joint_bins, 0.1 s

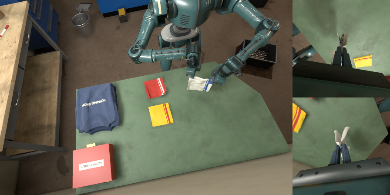R joints 81 34 -75 109 83 -90 14, 438 -74 1015, 10 17 -98, -86 52 0, 8. L joints 91 20 -90 80 100 -86 -61, 495 33 999, -10 -16 -98, 86 -51 -1, 4. Torso joints 422. Base. Camera 875 -376 1843, -39 -1 -92, 17 98 -8

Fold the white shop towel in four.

128 128 128 128 128 128 128 13 128 128 128 128 128 128 128 13 128 128 121 128
